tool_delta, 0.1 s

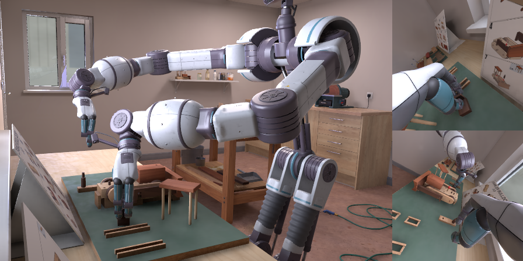R -401 253 1300, 0 100 -1, 31 -1 -95, 12, tips 21 35 153, 23 81 155, 9 54 93. L -193 373 922, 0 100 -1, -25 1 97, 10, tips 22 -42 153, 33 -72 155, 9 -74 154. Base. Camera 437, 0 15 99, 100 -3 0

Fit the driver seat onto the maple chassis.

R500500500500500500499t500499500i500499500m500499499 L500500500500500500494t500496500i500502500m500503500 B500500500
